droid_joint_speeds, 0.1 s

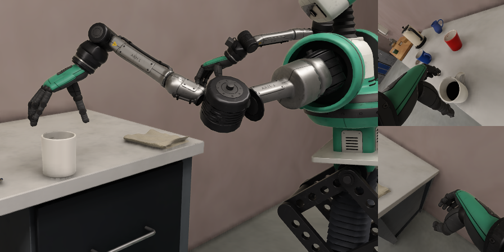R joints 123 56 -112 119 -115 54 -100, 535 -122 124, 9 26 -96, 100 -3 8, 42, tips 14 18 124, 21 76 125, 4 75 125, -13 76 121, -28 78 109. L joints 65 64 -31 76 44 -86 39, 570 566 138, -1 0 -100, -72 -69 1, 96, tips 15 12 123, 21 -106 124, 4 -107 126, -12 -107 122, -27 -101 104. Torso joints 231. Camera -249 1411 420, 47 -85 -24, -87 -49 4

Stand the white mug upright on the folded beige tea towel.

[0.00, 0.00, 0.00, 0.00, 0.00, 0.00, 0.00, 0.56, 0.000, 0.000, 0.000, 0.000, 0.000, 0.000, 0.000, 0.000, 0.000, 0.000, 0.000, 0.000, 0.000, 0.000, 0.000, -0.22, 0.00, -0.01, 0.03, -0.01, 0.18, 0.12, 0.00, 0.000, 0.000, 0.000, 0.000, 0.000, 0.000, 0.000, 0.000, 0.000, 0.000, 0.000, 0.000, 0.000, 0.000, 0.000, 0.000]
